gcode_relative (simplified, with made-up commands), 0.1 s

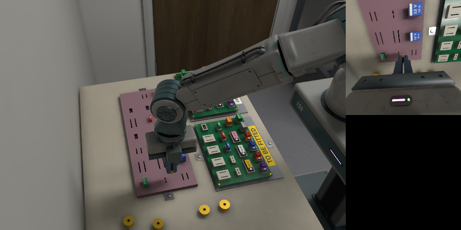R 609 87 50, 0 1 -100, -100 0 0, 4. Base. Camera 711 566 730, -15 -69 -71, -98 22 0

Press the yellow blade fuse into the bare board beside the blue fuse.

G91 G1 X-19.2 Y-1.5 Z0.9 A0.0 B0.0 C0.0 S0.0
